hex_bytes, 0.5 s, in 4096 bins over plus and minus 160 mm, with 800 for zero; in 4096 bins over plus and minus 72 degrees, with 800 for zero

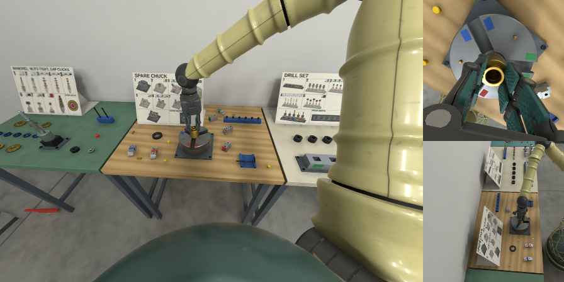R -87 428 531, 0 100 0, 97 -1 26, 27. Base. Head -15 45. Camera 1425, 0 71 71, 100 0 0

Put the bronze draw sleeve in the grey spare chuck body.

8077FD86F800800800DAF800800800800800
